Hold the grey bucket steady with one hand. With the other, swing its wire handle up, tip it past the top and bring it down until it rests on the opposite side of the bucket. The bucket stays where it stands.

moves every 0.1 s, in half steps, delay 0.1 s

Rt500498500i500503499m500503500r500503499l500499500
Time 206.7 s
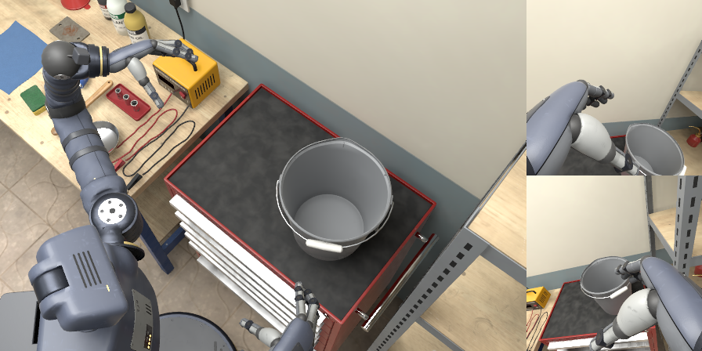C564 R490753308465561571587493548096t515488623i521606624m504606625r487607622l472604602e481794218 L443734421572558462441523423096t515512623i521394624m504394625r487393622l472396602e365784443

Rt499489495i501507497m500515496r499507498l500492504
Rt499483492i502506498m500515496l500494503
R500500500t499485492i502506497m500512496l500495503
Rt499491495i501506497m500507498l501495502
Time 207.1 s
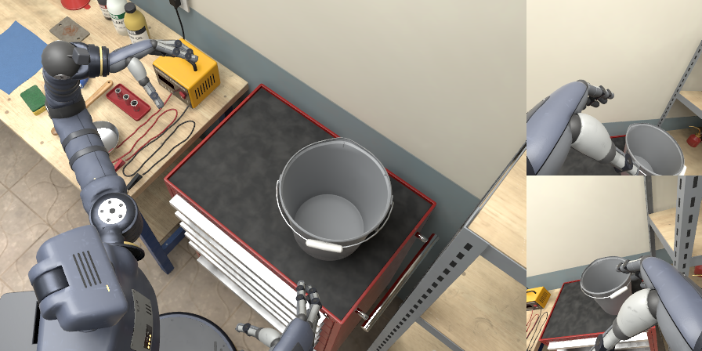C564 R490753308465561571587493548096t514475617i523611622m504621622r487613620l472598605e481794218 L443734421572558462441524423096t515512623i521394624m504394625r487393622l472396602e365784443

Ri501508496m500506499l500497501
Ri501510494m500504499
Ri501508495l500499501
Ri500506496l501497501
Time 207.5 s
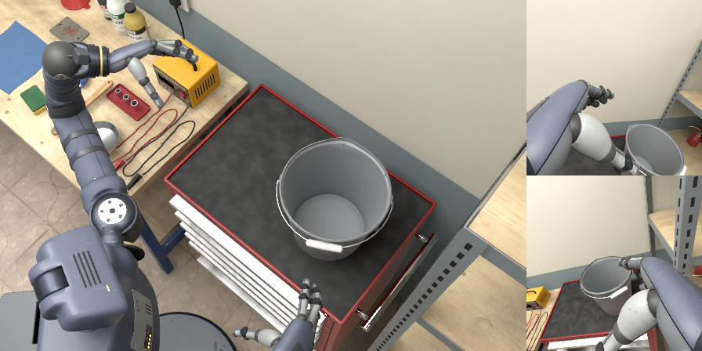C564 R490753308465561571587493548096t513469614i524621617m504628620r487613620l472595607e481794218 L443734421572558462441524423096t515512623i521394624m504394625r487393622l472396602e366784443

Rl501499501
Ri500506496l500502499
Ri501505496l500501500
Ri501505496l500501500
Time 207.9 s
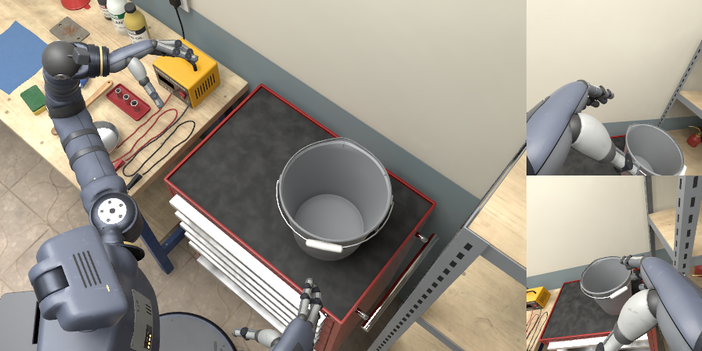C564 R490753308465561571587493548096t513469614i524626614m504628620r487613620l473594607e481794218 L443734421572558462441524423096t515512623i521394624m504394625r487393622l472396602e366784443

Ri501505496 Lt500499500i500501500m500501500r500501500
R501506504498502500500 L505504495504506499500t500491501i500509501m500509500r500509500l500507504
R501516510498506498500i500505496 L514512488512512496500t500488501i500513501m500512500r500512500l500509505
R503526518496512499500i500505496 L524520481518520496500t500485501i500513501m500512500r500512500l501509504
R503532522494514499500i500505496 L531526477522526495500t500487500i500512500m500512500r500512500l501510504
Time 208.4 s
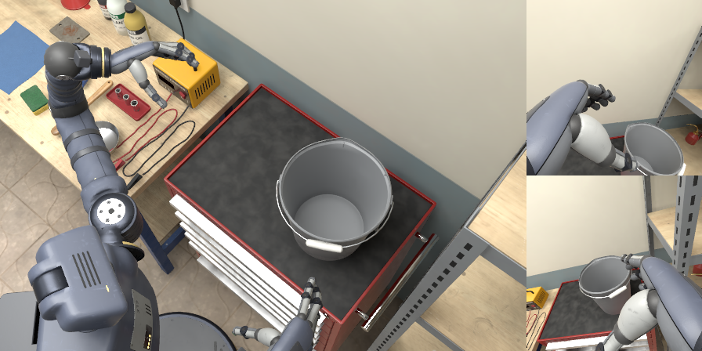C564 R490754309467562571588493547096t513469614i525629611m504628620r487613620l473595607e481794218 L445735420571559461438527427086t515504624i521404625m504402625r487402622l472402606e368786444

R503534522494516497500 L535528475523528495500t500488500i500511500m500512500r500512500l500508502
R503536522494516497500i500501499 L535528473525528494500t500494500i500510500m500512500r500512500l500509501
R503536522494516497500 L533528473525526494500t500495500i500504500m500505500r500505500l500505500
R503536522494516497500i500499501 L533530473525526494500i500503500m500504500r500504500l500505500
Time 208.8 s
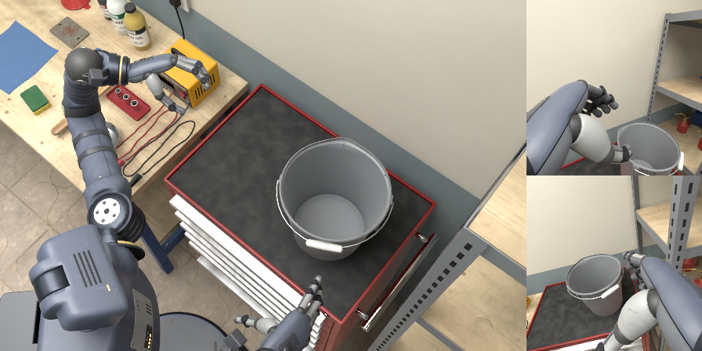C564 R491762314477566572593493536096t513469614i525634608m504628620r487613620l473595607e481795218 L452741415565564458426541447056t515489624i521419626m504417625r488417622l473414609e373792446

R501538522494516497500 L533530473525526494500t500497500
R501538522495516497500 L535530473525526494500t500498500i500503500
R503538522495516497500 L535532473525526494500t500490499i500506499m500504499
R503540522496516499500 L534532471525526494500t500499500i500500499m500501500
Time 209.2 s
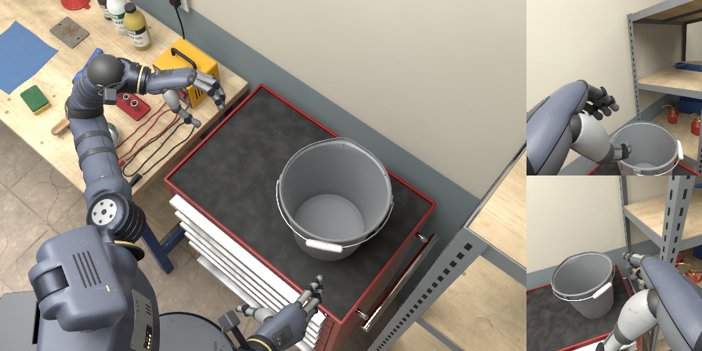C564 R492770319487569571597492525096t513469614i525633608m504628620r487613620l473595607e482795220 L459748409559570459419552473049t515486624i521422626m504421625r488421622l472419609e374795447

R503540520496516499500 L534532471527526494500i500498500m500499500
R501540520495514497500 L534532471527526494500
R501542522495514497500 L534530471527526494500m500499500
R503542522495516497500 L534532471527524494500
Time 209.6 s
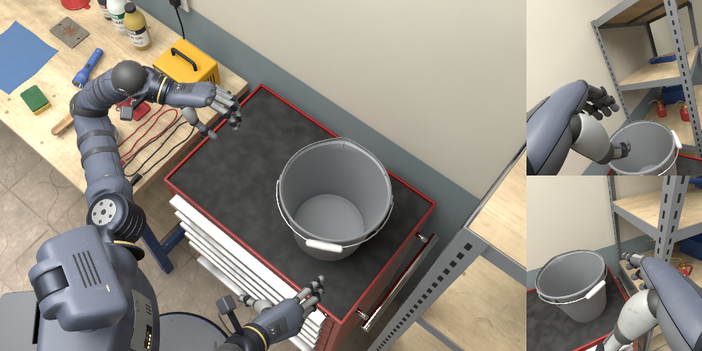C564 R493779324497572570599491514096t513469614i525633608m504628620r487613620l473595607e483796223 L467755402554575463419559501047t515484624i521422625m504422625r488421622l472419609e377795448

R503542520497516496500 L534532471528524496500
R501542520497516496500 L532532471528524496500
R503544520499516496500 L532532471527524494500
R503544520499514496500 L534532469527524494500
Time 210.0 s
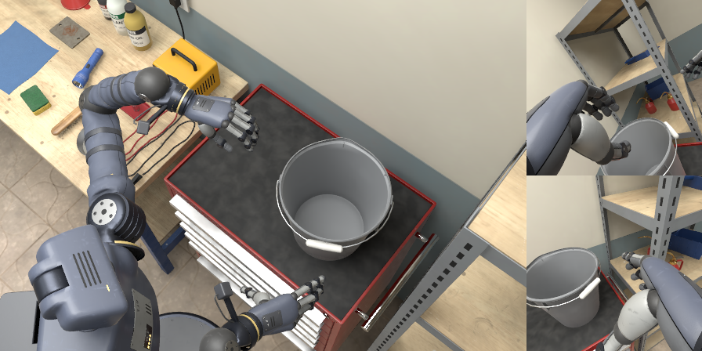C564 R494789328507573568599489502096t513469614i525633608m504628620r487613620l473595607e485797228 L475763396550581470424558529048t515484624i521422625m504421625r488421622l472419609e383793450

R503544520500514498500 L534530469528524496500
R503544522500514498500 L532532471528524496500
R503546520499514496500 L532532471530524496500
R503546520501514496500 L532530471530524496500
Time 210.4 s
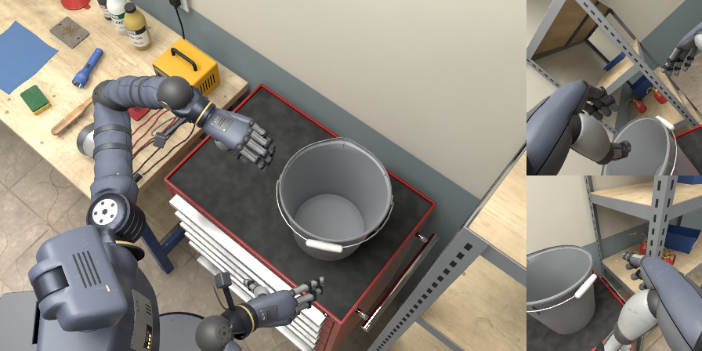C564 R495799333516573566599486491096t513469614i525633608m504628620r487613620l473595607e487801234 L482770390548585478434551554048t515484624i521422625m504421625r488421622l472419609e393790451

R503546520504514497500e505508523 L532530471528524496500
R505546520504514497500e505490523 L532532471528522496500
R505546520504514497500e507486521 L530530470530522496500
R505546522504512497500e507488521 L530530470530524498500
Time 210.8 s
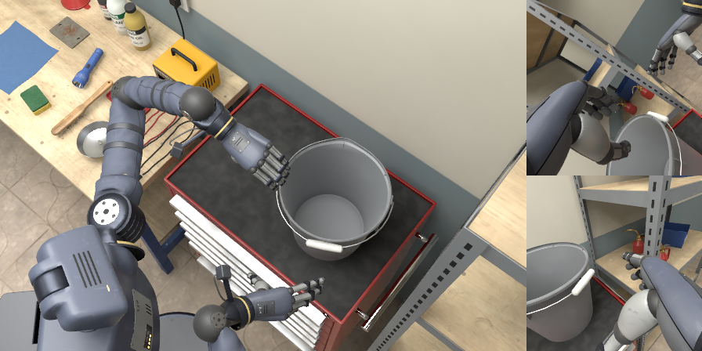C564 R496809337526571565597484480096t513469614i525633608m504628620r487613620l473595607e488802240 L489777384547587489447538575048t515484624i521422625m504421625r488421622l472419609e405788451

R507546521504512499500e506488527 L532530471530524498500
R507546521506512499500e506492527 L532530471528524498500
R507546521506510499500e504494530 L530528471528524498500
R507546521506510499500e506492527 L528528472530522498500
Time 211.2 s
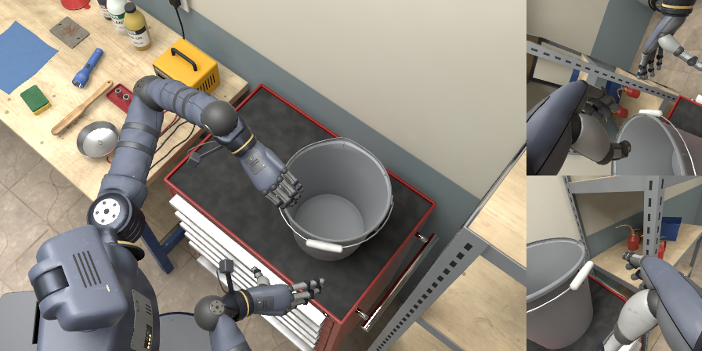C564 R498819342533568565594484470096t513469614i525633608m504628620r487613620l473595607e490800245 L496784378548588500463520591048t515484624i521422625m504421625r488421622l472419609e420786449

R509546519508510499500e502496532 L528528472530522498500
R509544521508508499500e502498530 L528526472528524498500
R511544521508508501500e501502532 L528526472528524498500
R511546523508508501500e501496534 L529528474530524498500e553486472
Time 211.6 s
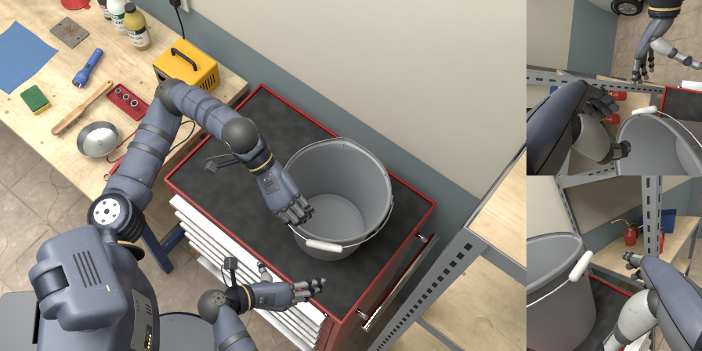C564 R500830347538564567591485462096t513469614i525633608m504628620r487613620l473595607e490799252 L503790372550586511480499598048t515484624i521422625m504421625r488421622l472419609e434784445

R511546523508508501500e502482540 L529526474530524500500
R511544523510508501500e500478544 L527524474530522500500
R511542523510506503500e498484543 L525526474528522500500
R513542522510506503500e498486541 L527524474528524500500
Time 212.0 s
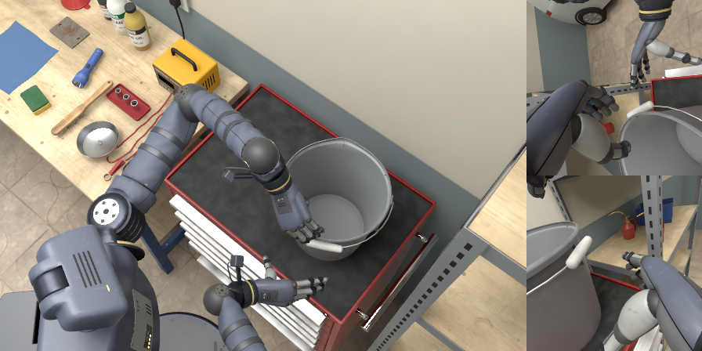C564 R503840352542559569589488456096t513469614i525633608m504628620r487613620l473595607e490796261 L510796367553582522498476597048t515484624i521422625m504421625r488421622l472419609e446782438

R513542522510506503500e496496541 L527522476528524500500
R514542524510506503500e495500539 L525522476528524500500
R514542526510504503500e494498541 L525522476528524500500
R516542526510504503500e493504537 L525522476529524502500
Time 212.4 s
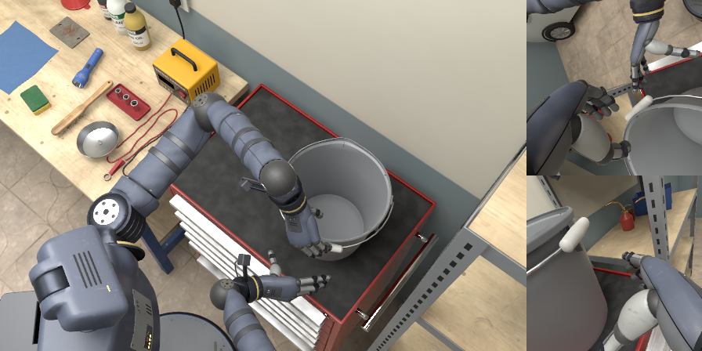C564 R506849358544554571587494451096t513469614i525633608m504628620r487613620l473595607e490795270 L516801362557577529516455588048t515484624i521422625m504421625r488421622l472419609e456780430

R513536522508504503500e493506533 L521518479527520502500
R508526515506502503500e495504523 L516514484520516501500
R505514509e497504510 L509508491510510501500
Re499498506 L502502498504504499500
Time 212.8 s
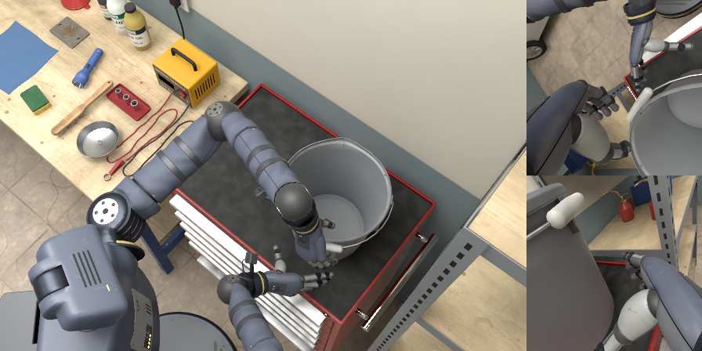C564 R509857363545550574586499449096t513469614i525633608m504628620r487613620l473595607e488796277 L521805358561572534529440574048t515484624i521422625m504421625r488421622l472419609e464778422

hold
hold
hold
hold
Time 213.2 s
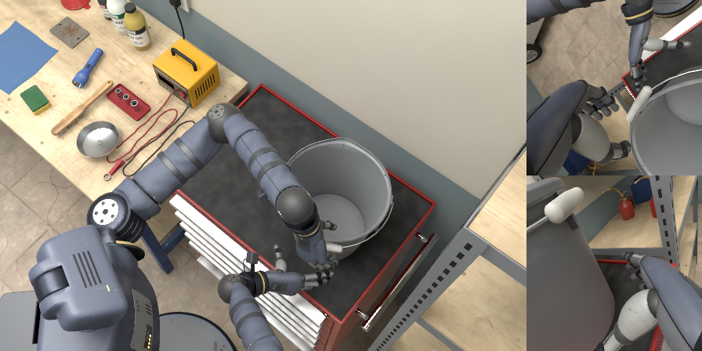C564 R509857364545550574586499449096t513469614i525633608m504628620r487613620l473595607e488796278 L521806358562571534531438573048t515484624i521422625m504421625r488421622l472419609e464778421

R513508518502502502500 L500520500
R524518539 L501540504
R527522549e488530532 L501550506
R529520548e488532528 L503548506498498500500
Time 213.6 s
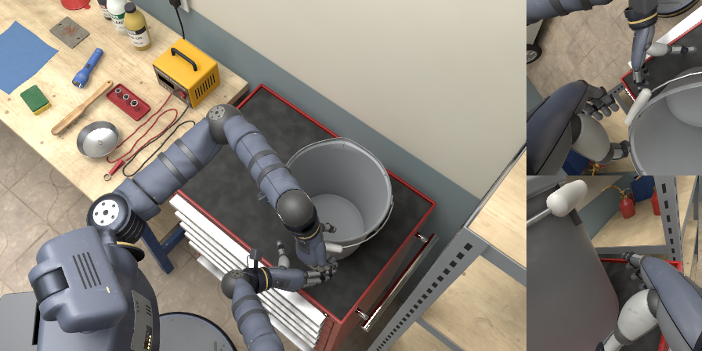C564 R512859368545550574585501448096t513469614i525633608m504628620r487613620l473595607e487798280 L521810358562571534531438573048t515484624i521422625m504421625r488421622l472419609e464780422

R524514541 L503540510
R518508530 L504528516
R512504516 L503520518
R506502511 L502516516
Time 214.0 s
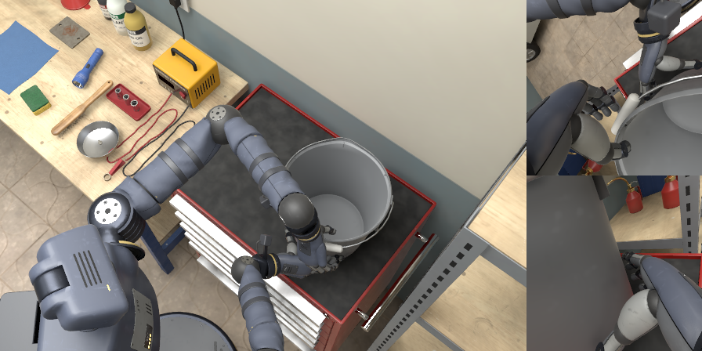C564 R517863377545550574585501448096t513469614i525633608m504628620r487613620l473595607e484803286 L522819360561571534530439573048t515484624i521422625m504421625r488421622l472419609e463784425

R503502506 L502514512
Ri500502498 L503508510
L503498508
R500500500i500501499 L501490504
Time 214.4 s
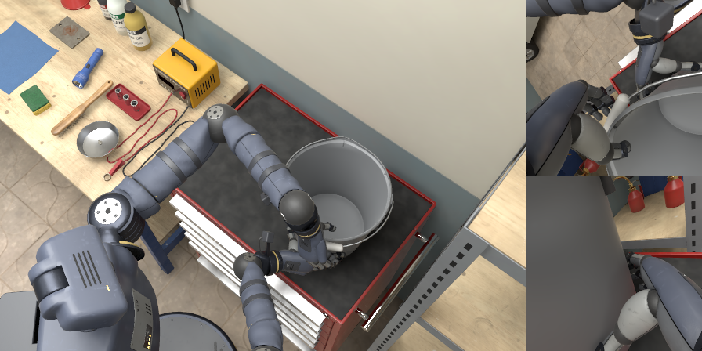C564 R518863379545550574585501448096t513469614i525633608m504628620r486614620l473595607e484804288 L523822363561571534530439573048t515484624i521422625m504421625r488421622l472419609e461786426

L500474500
L500462500
L500454502
R500502500 L501450504
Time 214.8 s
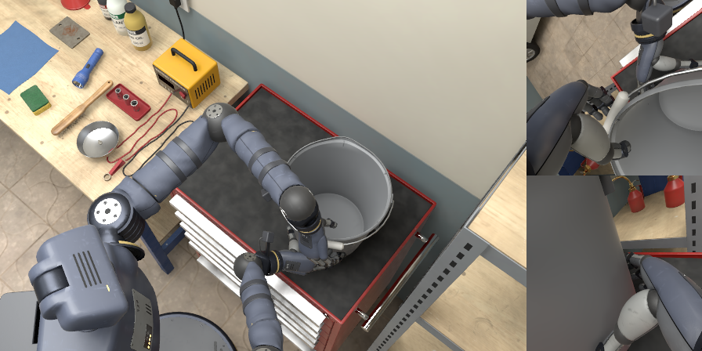C564 R518863379545550574585501448096t513469614i524633608m504628620r486614620l473595607e484804288 L523817364561571534530439573048t515484624i521421625m504421625r488421622l472419609e461784426

L501446508e497468496
L504444514e496472499
L505444522e494478501
L506446529496500499500
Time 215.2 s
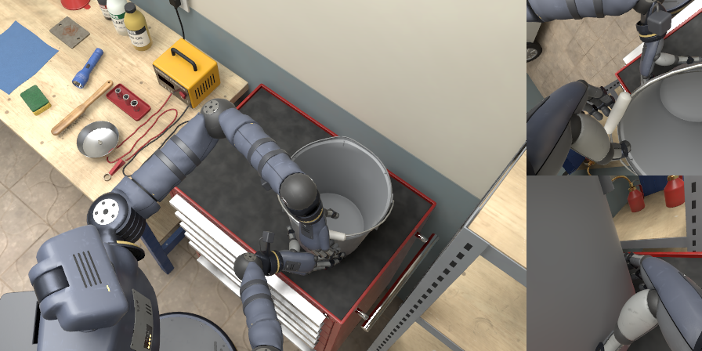C564 R518863379545550574585501448096t513469614i524633609m504628620r486614620l473595607e484804288 L523805366561571534530439573048t515484624i521421625m504421625r488421622l472419609e461778425

R500502502 L510448541484498498500
L513454551471496498500i500502500
L514462557467496497500
L512472559465494497500
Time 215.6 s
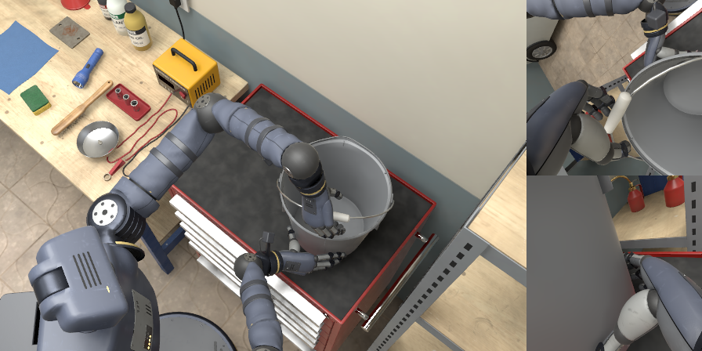C564 R518864379545550574585501448096t513469614i524632609m504628620r486614620l473595607e484804288 L526794374562574526528448581048t515484624i521421625m504421625r488421622l472419609e456777429

R500502500 L514478559463494497500
Ri501502498 L514484557463494497500i500499500
L514490555463494497500m500501500
L513494553463492497500e465520525
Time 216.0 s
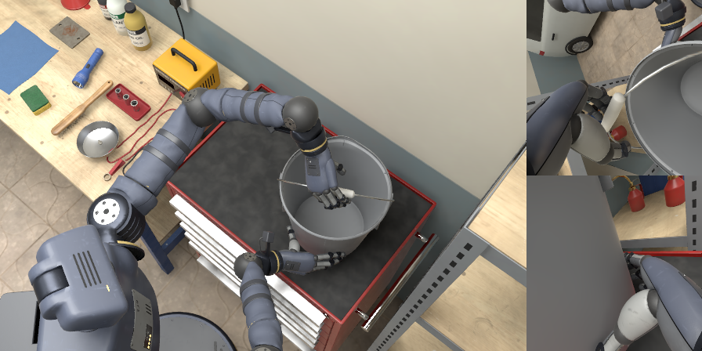C564 R518864379545550574585501448096t513469614i525633609m504628620r486614620l473595607e483804288 L528789386563577507524472593048t515485624i521423625m504421625r488421622l472419609e449783437

Ri500502498 L511496553464492499500
R500500500 L511498553464492499500
Ri500505496 L511502547465492499500
R500502502 L510506543466492501500
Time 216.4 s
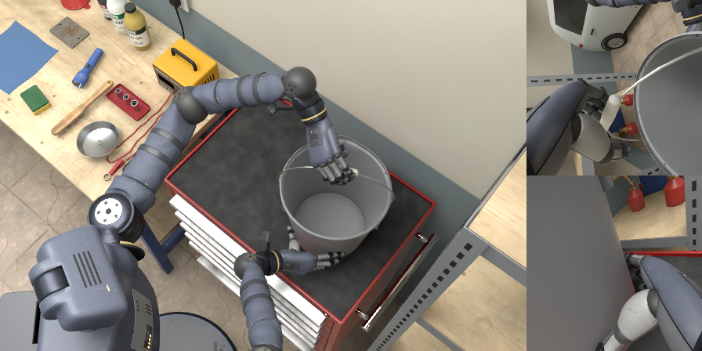C564 R518864379545550574585501448096t513469614i525632609m504628620r486614620l473595607e483804288 L531788397564576489518499598048t515485624i521422625m504422625r488421622l472419609e442787441

Ri500505495 L509510537466492501500
Ri500501499 L509512533466490501500
Ri500499500 L506514531470492500500
R500502498 L506518531476492501500
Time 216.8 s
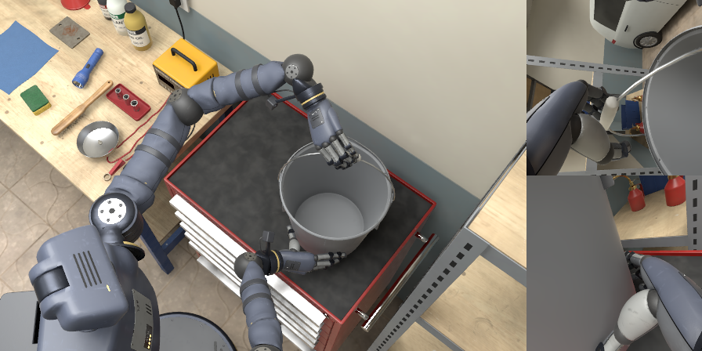C564 R518864379545550574585501448096t513469614i525635606m504628620r486614620l473595607e483805288 L533789406565571474511526596048t515485624i521422625m504422625r488421622l472419609e437793444

R502502500 L509526533486496502500
Ri501505495 L512532539
Ri501505495 L512538545e504502497
R500502500 L513546551500500500500
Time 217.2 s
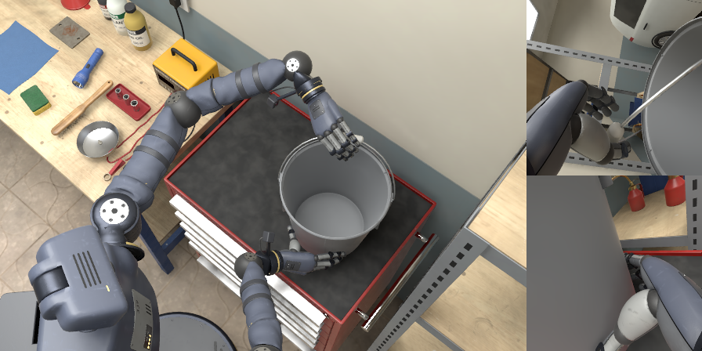C564 R519865379545550574585501448096t513469614i525632609m504628620r486614620l473595607e483805288 L535795413566568467508537593048t515485624i521422625m504422625r488421622l472419609e436797444

Ri500503497 L513550547
Ri500502498 L512556539
R500500500i500501499 L508560529
L505560520
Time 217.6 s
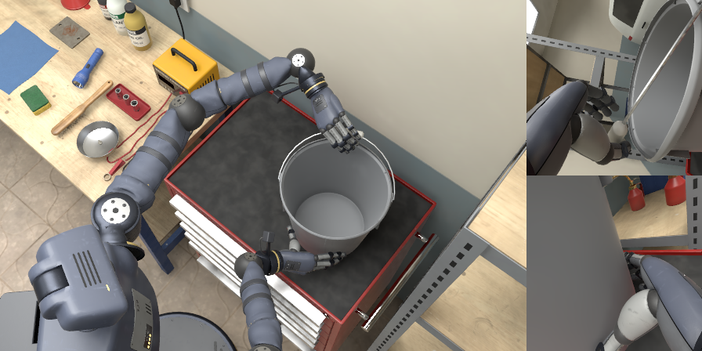C564 R519865379545550574585501448096t513469614i525634608m504628620r486614620l473595607e483805288 L538806424566568467508537592048t515485624i521422625m504422625r488421622l472419609e438799443

R500500500 L504554512
R500500500 L501546508
L501538504
Ri500504496 L500530500
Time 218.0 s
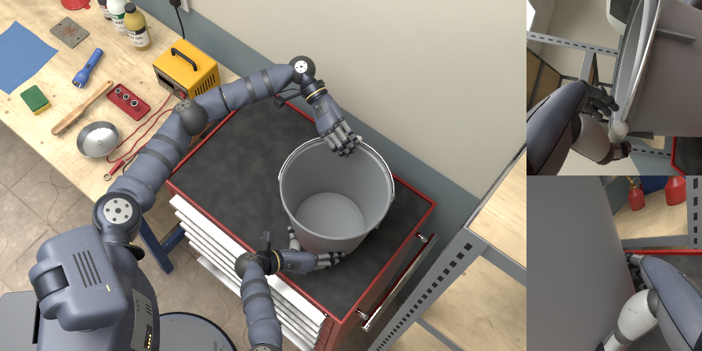C564 R519865379545550574585501448096t513469614i525633608m504628620r486614620l473595607e483805289 L539818427566568467508537593048t515485624i521422625m504422625r488421622l472419609e439803442

R500500500i500505495 L500520500t499500500
Ri500504496 L500512500
Ri500502498 L500506500
Rt499500500i500501499
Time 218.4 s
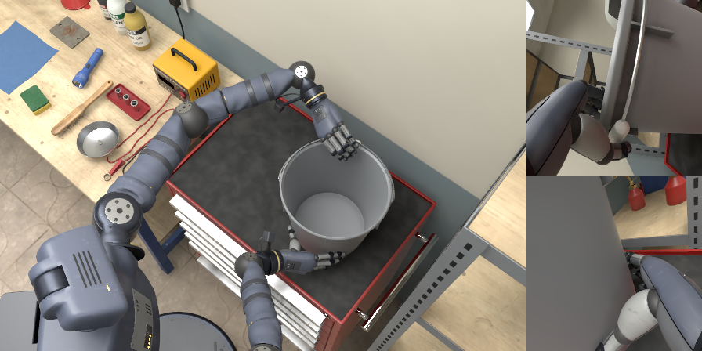C564 R519865380545550574585501448096t513469614i524634607m504628620r486614620l473595607e483805289 L539823427566568467508537593048t515485624i521422625m504422625r488421622l472419609e439805442

Rt500501500i500501499
Rt501500500i500501499
L500498500t500504500i500496500m500495500r500496500l500496500
L501490506t500512500i500487500m500487500r500487500l500491500
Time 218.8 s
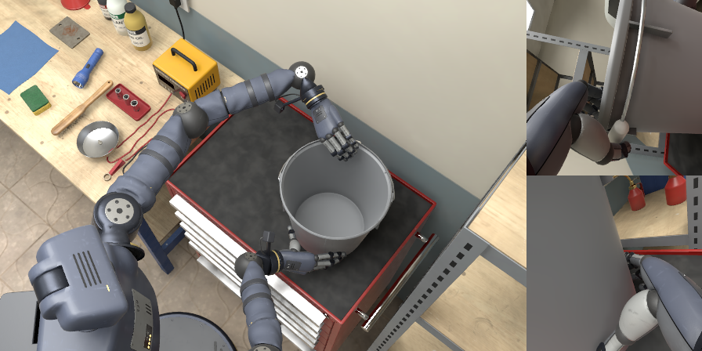C564 R519865380545550574585501448096t513469614i524633608m504628620r486614620l473595607e483805289 L539824428566568467508537593048t515485624i521422625m504422625r488421622l472419609e439805442

R498498498498500500500 L502482512t501518500i500482500m500482500r500483500l500487497
R493496491 L504470514r500487500e510480497
R485492480 L504458514l500493497
R479490465e511480478 L499440510t500502500
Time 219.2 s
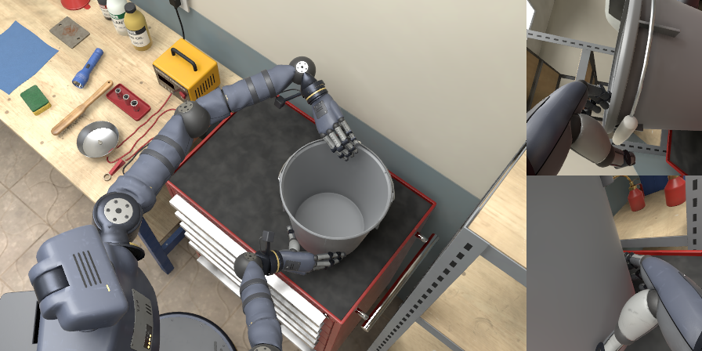C564 R518865379545551574585500448096t514469614i524633608m504628620r486614620l473595607e483805288 L539820430566568467508537593082t515502625i521404626m504405625r487404622l473408608e441803441

R471488452e513472476 L494428501
R461480439 L482418490
R454472432 L469414484
R450460428 L451418479
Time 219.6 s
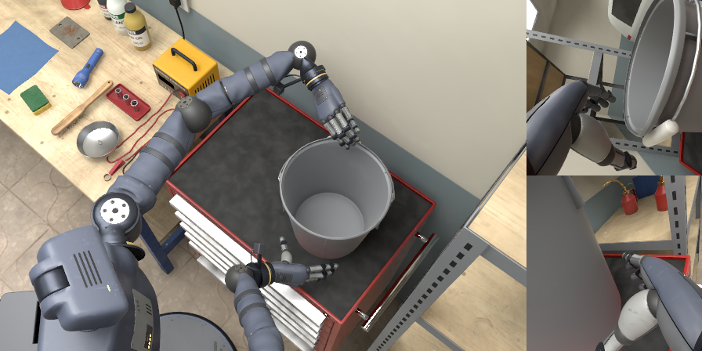C564 R512862369545551574585500448096t514469614i524633608m504628620r486614620l473595607e486799282 L538805430566568467508537593086t515504625i521403626m504403625r487403622l472402606e441797442

R448452429 L440430474
R451452436 L442450476
R459456449e508484456 L455468482
R475466465 L478486489
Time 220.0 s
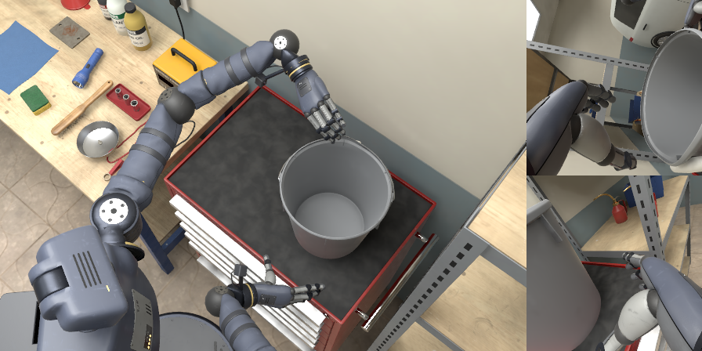C564 R501852353545551574585500448096t514469614i524633608m504628620r486614620l473595607e489792271 L526790425566568468508536593086t515504625i521403626m504403625r487403622l472402606e430794447

R487480480i500501499
R495492493 L502502500
hold
hold
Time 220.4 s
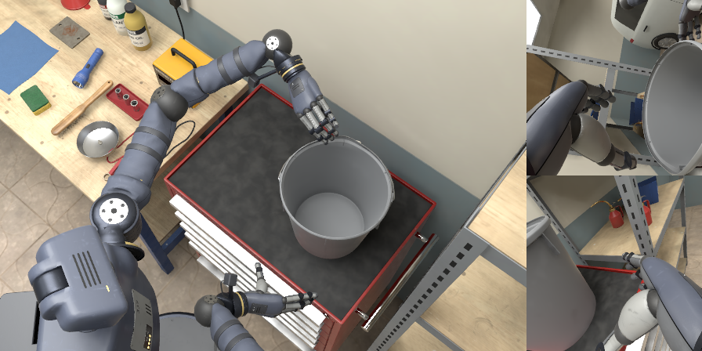C564 R497847348545551574585500448096t514469614i524632609m504628620r486614620l473595607e490790267 L524788424566568468508537593086t515504625i521403626m504403625r487403622l472402606e427794448

hold
hold
R500500498
hold
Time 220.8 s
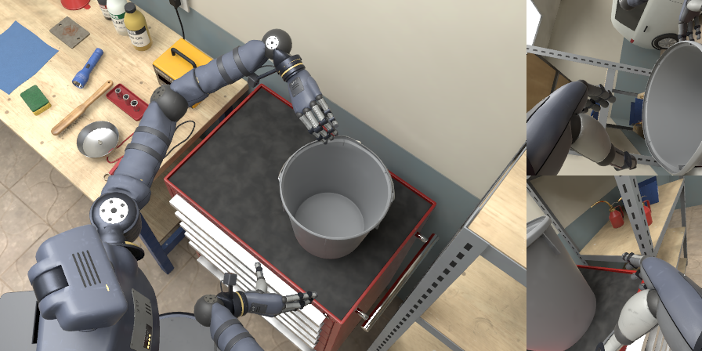C564 R497847348545550574585500448096t514469614i524632609m504628620r486614620l473595607e490790267 L523788424566568467508537593086t515504625i521403626m504403625r487403622l472402606e427794448

hold
hold
hold
hold
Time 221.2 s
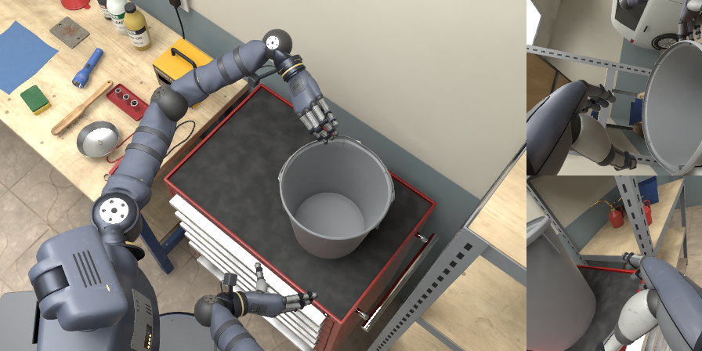C564 R497847348545551574585500448096t514469614i524632609m504628620r486614620l473595607e490790267 L523788424566568467508537593086t515504625i521403626m504403625r487403622l472402606e427794448

hold
hold
hold
hold
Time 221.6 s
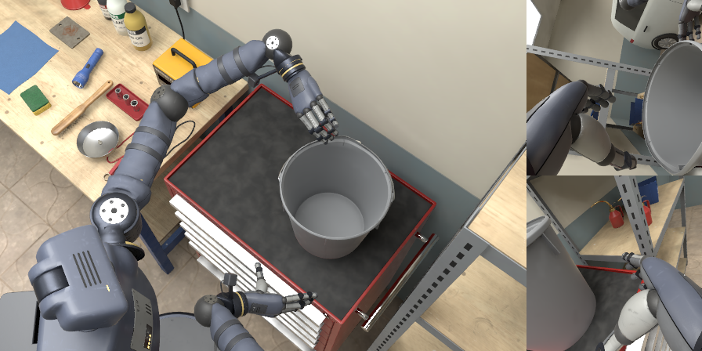C564 R497847348545551574585500448096t514469614i524632609m504628620r486614620l473595607e490790267 L523788424566568467508537593086t515504625i521403626m504403625r487403622l472402606e427794448

done
